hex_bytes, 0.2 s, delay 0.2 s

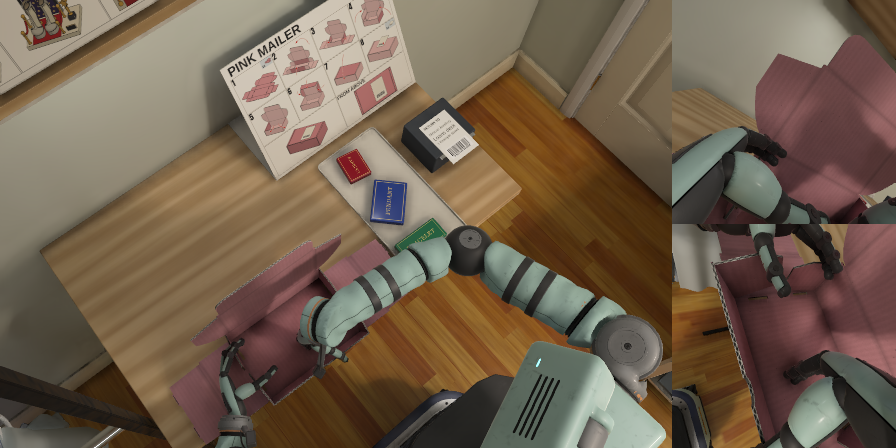R -21 1322 248, 45 86 -23, -77 51 39, 81, tips 13 -6 103, 17 88 105, 4 91 105. L -157 1285 228, 62 10 78, 77 8 -63, 70, tips 20 1 105, 18 -81 105, 2 -82 105. Base. Camera 2222, 0 93 37, 100 0 0

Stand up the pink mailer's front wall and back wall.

7D07B16F167F7B679500080080080080080080081A74F84F7F27F580680080080016F7E780E7FF8008008008107FD806800800800
